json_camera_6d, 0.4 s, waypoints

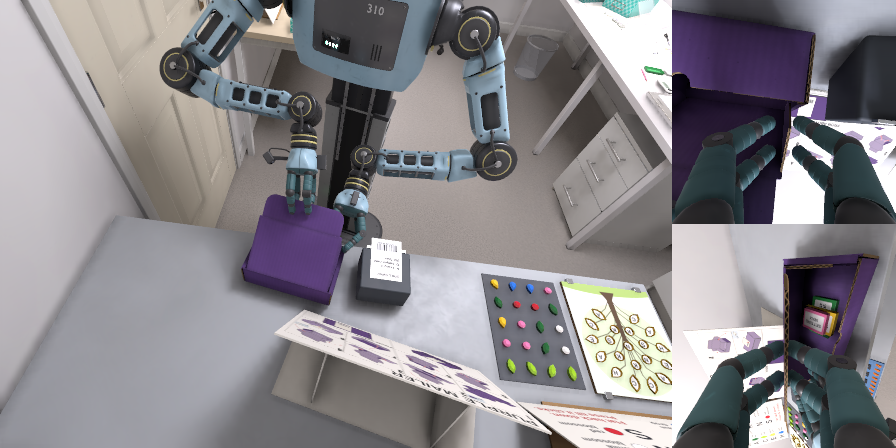R -80 -34 792, -6 100 6, 8 -5 100, 0, tips 18 -5 129, 19 8 129, -19 8 129, -19 -5 128. L 9 49 830, -28 93 -23, 95 30 5, 17, tips 19 17 131, 19 -17 131, -19 -17 131, -19 17 131. Base. Camera 1582, 10 -58 -81
{"right": {"position": [-0.080, -0.034, 0.792], "rotation": [-0.995, -0.059, 0.075, 0.078, -0.052, 0.996], "gripper": 0.000, "thumb": [0.018, -0.005, 0.129], "index": [0.019, 0.008, 0.129], "middle": [-0.019, 0.008, 0.129], "ring": [-0.019, -0.005, 0.128]}, "left": {"position": [0.009, 0.049, 0.830], "rotation": [-0.119, 0.205, 0.972, 0.952, 0.301, 0.053], "gripper": 0.017, "thumb": [0.019, 0.017, 0.131], "index": [0.019, -0.017, 0.131], "middle": [-0.019, -0.017, 0.131], "ring": [-0.019, 0.017, 0.131]}, "base": [0.000, 0.000, 0.000]}

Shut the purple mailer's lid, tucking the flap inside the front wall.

{"right": {"position": [-0.081, -0.034, 0.793], "rotation": [-0.995, -0.060, 0.076, 0.080, -0.053, 0.995], "gripper": 0.000, "thumb": [0.018, 0.013, 0.118], "index": [0.019, -0.019, 0.111], "middle": [-0.019, -0.019, 0.112], "ring": [-0.019, 0.018, 0.112]}, "left": {"position": [0.046, 0.028, 0.837], "rotation": [-0.039, 0.014, 0.999, 0.962, 0.271, 0.033], "gripper": 0.018, "thumb": [0.019, 0.017, 0.131], "index": [0.019, -0.016, 0.131], "middle": [-0.019, -0.018, 0.131], "ring": [-0.019, 0.016, 0.130]}, "base": [0.000, 0.000, 0.000]}
